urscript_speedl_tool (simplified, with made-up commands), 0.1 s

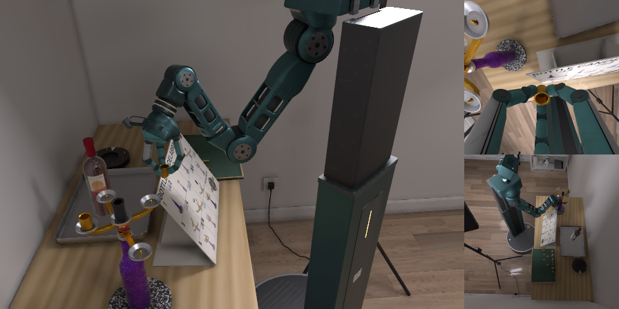R -195 568 865, -4 100 -6, 67 8 74, 18, tips 0 -17 152, 15 9 152, -16 9 152. Base. Camera 901, -1 52 85, 100 2 0

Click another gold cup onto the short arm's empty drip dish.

speedl(in_tool([-0.134, -0.212, -0.084, -0.11, 0.02, -0.33]), a=5)
rq_move(249)
set_thumb([0.000, 0.000, 0.000])
set_index([0.000, 0.000, 0.000])
set_middle([0.000, 0.000, 0.000])
set_base([0.000, 0.000, 0.00])
